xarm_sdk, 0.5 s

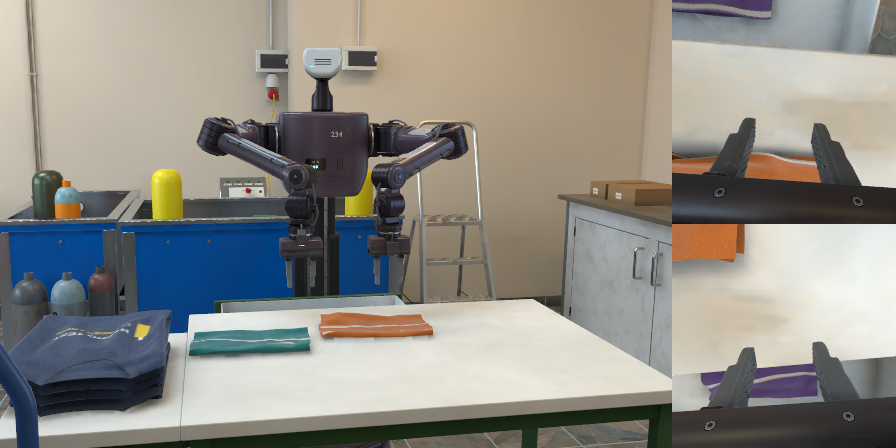R 515 -126 892, 0 0 -100, 0 -100 0, 49. L 515 114 892, 0 0 -100, 0 100 0, 49. Base. Camera 2363 -348 1349, -97 17 -16, 17 99 0
right.set_servo_cartesian([514.8, -126.2, 892.0, -179.9, -0.1, -0.1])
right.set_gripper_position(380)
left.set_servo_cartesian([515.1, 114.1, 891.6, -179.9, -0.1, 179.9])
left.set_gripper_position(380)
base.move(0.0, 0.0, 0.0)

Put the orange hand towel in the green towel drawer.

right.set_servo_cartesian([515.2, -125.9, 891.9, -179.9, -0.1, -0.1])
left.set_servo_cartesian([515.4, 114.4, 891.5, -179.9, -0.2, 179.9])
base.move(86.0, 33.2, -0.5)
